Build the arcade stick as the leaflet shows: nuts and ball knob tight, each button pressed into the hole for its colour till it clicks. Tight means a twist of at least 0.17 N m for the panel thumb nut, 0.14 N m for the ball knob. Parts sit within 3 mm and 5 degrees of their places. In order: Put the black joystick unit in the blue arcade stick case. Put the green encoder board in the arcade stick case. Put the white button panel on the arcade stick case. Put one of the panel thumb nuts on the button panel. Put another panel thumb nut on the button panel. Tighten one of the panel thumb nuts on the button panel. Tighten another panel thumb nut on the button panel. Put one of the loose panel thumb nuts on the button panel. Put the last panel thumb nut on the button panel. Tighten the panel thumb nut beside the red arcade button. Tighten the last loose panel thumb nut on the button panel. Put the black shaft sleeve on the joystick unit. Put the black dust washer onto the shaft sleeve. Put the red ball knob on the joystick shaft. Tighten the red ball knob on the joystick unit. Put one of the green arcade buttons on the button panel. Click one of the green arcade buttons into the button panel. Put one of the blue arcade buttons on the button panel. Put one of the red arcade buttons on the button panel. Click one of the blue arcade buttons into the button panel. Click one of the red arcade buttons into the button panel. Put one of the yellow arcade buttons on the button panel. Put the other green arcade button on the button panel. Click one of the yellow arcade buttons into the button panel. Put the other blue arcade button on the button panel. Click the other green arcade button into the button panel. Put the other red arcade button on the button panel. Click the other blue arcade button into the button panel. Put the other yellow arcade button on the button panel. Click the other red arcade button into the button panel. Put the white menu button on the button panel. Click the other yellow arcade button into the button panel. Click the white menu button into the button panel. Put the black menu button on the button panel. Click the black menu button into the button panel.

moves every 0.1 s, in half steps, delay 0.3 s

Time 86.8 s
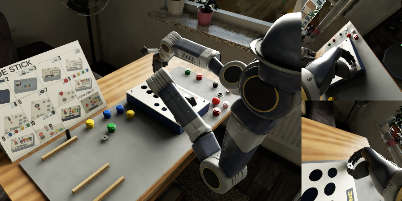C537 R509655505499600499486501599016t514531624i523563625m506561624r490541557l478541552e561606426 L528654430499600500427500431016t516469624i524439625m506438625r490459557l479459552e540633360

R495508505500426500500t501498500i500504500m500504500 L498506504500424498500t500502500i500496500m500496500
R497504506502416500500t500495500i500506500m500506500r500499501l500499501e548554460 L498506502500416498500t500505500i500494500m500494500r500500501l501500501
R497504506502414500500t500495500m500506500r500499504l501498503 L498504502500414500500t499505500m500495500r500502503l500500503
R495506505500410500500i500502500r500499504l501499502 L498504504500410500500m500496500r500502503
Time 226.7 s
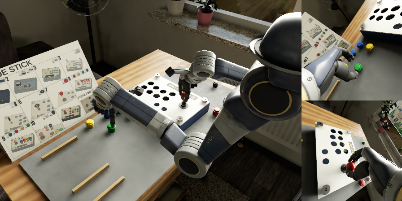C537 R533646453500600500488500599028t515524624i524566625m506568625r490543556l478542551e602631440 L463656429500600501531501405045t515483624i524423625m507423625r490460566l478461559e525629367

R496504502500406500500t500496500i500507500m500504500r500498506l501498505
R494504503500406500500t500499500i500504500r500499504l500499504
R494504503500406502500i500501500r500497504l500500504
R496504502500406502500i500499500r500498504l500499504
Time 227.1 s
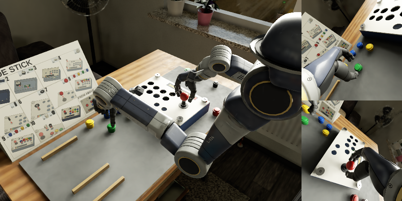C537 R534647452501600500435501576038t515520625i524572625m506573625r490543556l478541551e616633434 L463656429500600501531501405045t515483624i524423625m507423625r490460566l478461559e525629367

R496506502500406500500l501499504
R496506502500406500500t500502500i500498500m500498500r500501504l501499503
R496506502498406500500t500505500i500495500m500495500
R496506502498406500500t500505500i500495500m500495500e481490547
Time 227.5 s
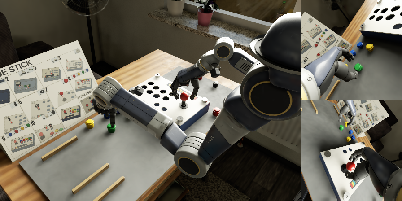C537 R534646453501600500400500507042t515519625i524576625m506575625r491539563l478539557e618634432 L463656429500600501531501405045t515483624i524423625m507423625r490460566l478461559e525628367

R496506502500406500500t500505500i500495500m500495500
R496504502500406500500t499505500i500495500m500495500
R496504502498434500500t500504499i500498500m500498499
Rt500514496i499495498m500494497r499500498l500500498
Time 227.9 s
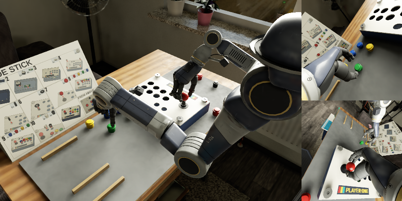C537 R534646453500600501420500440032t516523625i524571625m506570625r491540566l479539559e611631445 L463656429499600501531501405045t515483624i524423625m507423625r490460566l478461559e525629367

R496506502500528498500t501524492i498490497m500489495r500500497
R496506500500578498500t501526491i498489497m499487495r500500497l501500497
R496504502500602500500t502526491i499489497m499485495r500500497
R497504504500608500500r500500497l501501497
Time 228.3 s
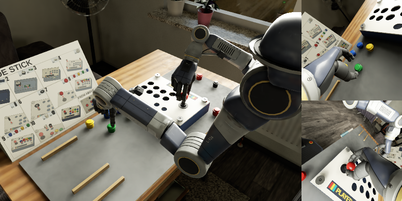C537 R534646453499600500448499415027t517526624i524567625m506569625r490540566l479539559e604627455 L463656430500600500531501405045t515483624i524423625m507423625r490460566l478461559e525629367

R495504505500610500500t502526491i499488497m500484495r500500497
R495504505502610500500t501524492i498490497m500485495r500500497l500500498
R496504502502606500500t501522493i498492498m500487496r500500497l500500498
R498502502502600500500t501519494i499493498m500489496l500500498
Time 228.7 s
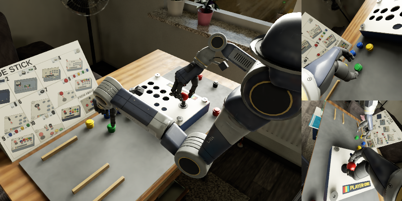C537 R534647452500600500403500477025t516527624i524565625m506569625r490540561l479540555e614633440 L463656429500600501531501405045t515483624i524423625m507423625r490460566l478461559e525629367

R498504502500598500500t501516496i499495499m500491497r499501498l500501498
R496504502500602500500t501514496i499496499
R496504502500604498500t501512497m500492498l500501499
R496504500500606498500t501511497i499496499r500501499l500501499
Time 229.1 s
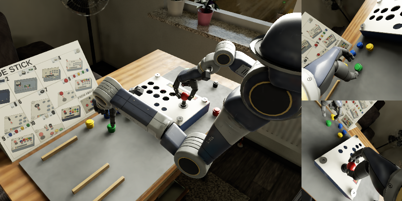C537 R534646452500600500415500553025t515527624i524565625m506569625r491540558l479540552e619634431 L463656429500600501531501405045t515483624i524423625m507423625r490460566l478461559e525629367

R496504500502588500500t500506499i500498500m500495499
R496504500502546500500t500501500i500499500m500499500r500500501l500499500
R496504500500496498500t500499500i500501500m500501500r500499501l500499501
R498506502498446498500t500498500i500503500m500503500
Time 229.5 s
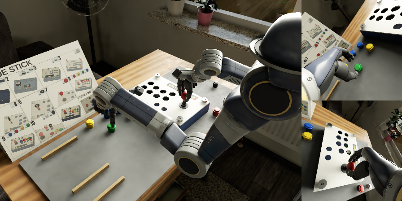C537 R534646453500600500477500597026t515527624i524566625m506569626r490541557l478541551e608632438 L463656430500600500531501405045t515483624i524423625m507423625r490460566l478461559e525629367

R498506502498416498500t500497500i500504500m500504500
R498504502500406500500t500494500i500506500m500506500r500500501l501500501
R496502500500404500500t500495500i500506500m500503500r500500504l501499504
R494502501500404500500i499505500l500499503
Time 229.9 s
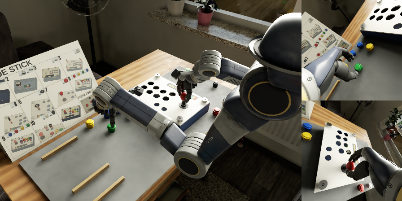C537 R534647453500600500463500593031t516524624i524569625m506571626r490540558l478540552e607632438 L463656429500600501531501405045t515483624i524423625m507423625r490460566l478461559e525629367

R492502503500406502500i500501500l500499505
R495504505500406502500r500500502
R496504502500406502500i500499500r500500502l501500504
R496504502500406502500r500500502l501500502
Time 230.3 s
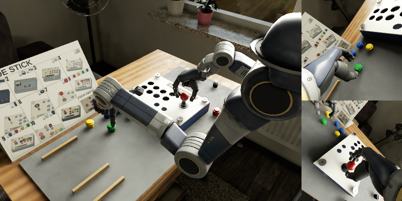C537 R534647452502600499415502553041t515519624i524575625m506575626r490540561l479539555e619634432 L463656429500600501531501405045t515483624i524423625m507423625r490460566l478461559e525629367

R494504503500406502500t500505500i500495500m500494499r500500503
R496506502500406500500e485490544
R496506502498406500500t500505500i500495500m500494500
R497506504498406500500t499504500i500495500m500495500
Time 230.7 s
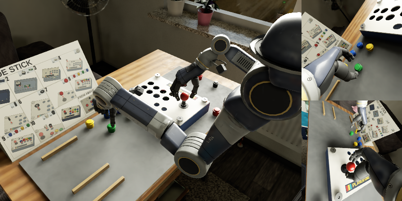C537 R534646452500600500401501485041t515519624i524575625m506575626r490540564l479539559e616633436 L463656429500600501531501405045t515483624i524423625m507423625r490460566l478461559e525629367

R496504502500424500500t500502500i500499500m500499500
R494504503500462498500t500513497i499495499m500495498r500500499l500500499
R496504502500512498500t502524492i499491497m499491496r500500497l500500497
R496506502500564500500t501521493l501500497
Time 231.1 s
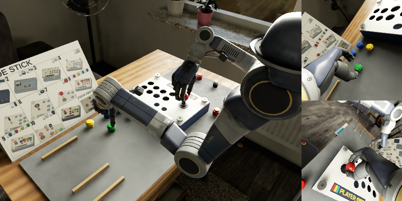C537 R534646453499600500440500420030t516523625i524568625m506568626r490540566l479539559e607628452 L463656430499600500531501405045t515483624i524423625m507423625r490460566l478461559e525628367

R496504502500598500500t501519495i499491498m500489497r500500497
R496504502500608500500t501520494i499490497m500488496r500500497l501501497
R497504504500608500500t502523493i498489497m500486495
R496504502500608500500t502525492i498489497r500500497l500500498
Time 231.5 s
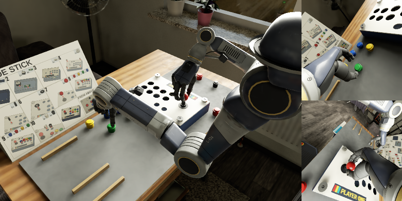C537 R534647452500600500424500435026t516527624i524566625m506568625r490540563l479539557e608629451 L463656429500600501531501405045t515483624i524423625m507423625r490460566l478461559e525628367

R496504502502608500500t503524492r500501497l500500498
R496502502502604500500t503523493m499487496l500500498
R498502502502600500500t503521494i499491498m499488496r500501498l500501498
R498504502500600500500t502520494r499501498
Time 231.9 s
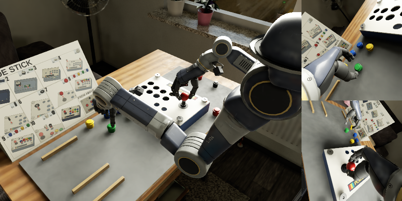C537 R534647452500600499401501512026t515527624i523566625m507568625r490540560l479539554e618634434 L463656429500600500531501405045t515483624i524423625m507423625r490460566l478461559e525628367

R496504502500604500500t502519495i499492498m500490497l500501499
R496504500502606498500t501517495r499501499l500501499
R496504500502596498500t501516496i499493498m500491497r500502499
R496504500502558500500t501515496i499494498
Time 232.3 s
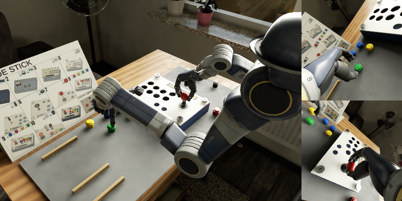C537 R534647453500600499437500578026t516526624i524566625m506568625r490542557l479540552e617634433 L463656429500600501531501405045t515483624i524423625m507423625r490460566l478461559e525628367

R496502500500520498500t501514496
Rt501512497i499495499m500493498
Rt501511498i499496499
R496504502500498500500t501512497i499495499
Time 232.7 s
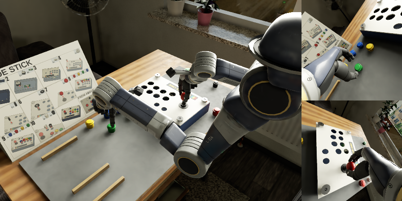C537 R534647453499600501488499599026t516526624i524566625m506568625r490543556l478541551e603631440 L463656429500600501531501405045t515483624i524423625m507423625r490460566l478461559e525628367

Rt500507499i500497500m500496499
R496504502500502500500t500501500i500499500m500499500
R496506502500484500500t500499500i500501500m500501500
R496506502500446498500t500498500i500503500m500503500
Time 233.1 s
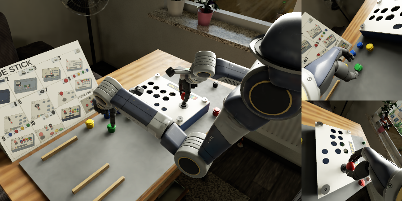C537 R534646453500600500488500599027t516525624i523566625m507568625r490543556l478541551e603631440 L463656429500600501531501405045t515483624i524423625m507423625r490460566l478461559e525628367

R498506500500416498500t500497500i500504500m500504500
R498504500500406500500t499495500i500505500m500505500r500499502l500499501
R498502502500406502500i500505500r500497503l500499503
R496502502500406502500r500498507
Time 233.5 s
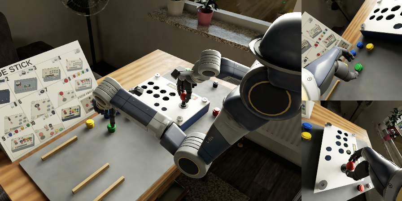C537 R534647453501600500463500593032t516523625i524569625m507570625r490543556l478541551e607632439 L463656429500600501531501405045t515483624i524423625m507423625r490460566l478461559e525628367

R494504503500406500500r500500505l501499506
R494506503500406500500r500500503l501499504
R494504503500406502500r500500502l500500503
R496504502500406502500r500500502l500500502
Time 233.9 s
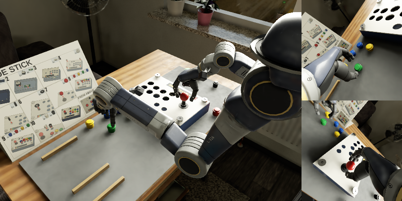C537 R534647452501600500411501546041t515519625i524575625m507574626r490541561l478540554e619634432 L463656429500600501531501405045t515483624i524423625m507423625r490460566l478461559e525628367

R496506502500406500500t500506500i500495500m500494500r500499503l500500502
R496506502500406500500e483492544
R496506502498406500500t500506500i500495500m500494500
R496506502498406498500t500505500i500495500m500496500
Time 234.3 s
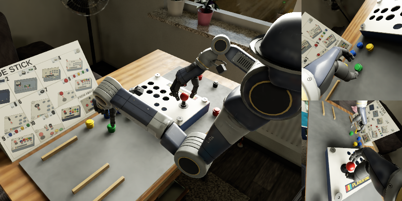C537 R534646453500600501403500477041t515519625i524575625m507574626r490541564l478539558e616633436 L463656429499600501531501405045t515483624i524423625m507423625r490460566l478461559e525628367

R496504502500424498500t500510498i499495499m500495498r500500499
R496504502500462500500t501522493i499491497m499491496r500500497l501500498
R496506502500512500500t501526491i499490497m499488495
R496506502500564500500t500522492i499491497r500500497l501501497
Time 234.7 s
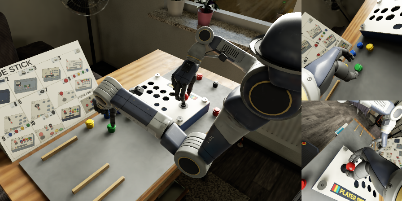C537 R534646453500600500440500420029t516524625i524568626m507568626r490540566l478539559e607628452 L463656430499600500531501405045t515483624i524423625m507423625r490460566l478461559e525629367

R496504502500596500500t500522493i498489497m500486495r500500497
R496504502500608500500r500500497l500500498
R497504504500610500500i499490498r500500497l500500498
R497504504500608500500t502522493i499492498m500487495r500500497l500500498
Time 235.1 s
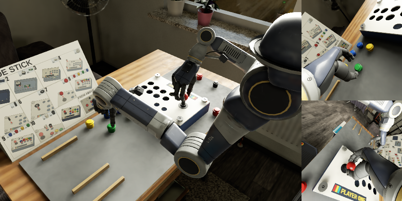C537 R534647452500600500424500435025t516527624i524566625m506568625r490540562l479540556e608629451 L463656429499600501531501405045t515483624i524423625m507423625r490460566l478461559e525629367

R497504504500606500500t502520494i499493498m500488496l500501498
R497502504502604500500t501518495i499494498m499490497r500501498l500501498
R496502502502600500500t501516496i499495499l500501498
R496504500500600500500l500501498
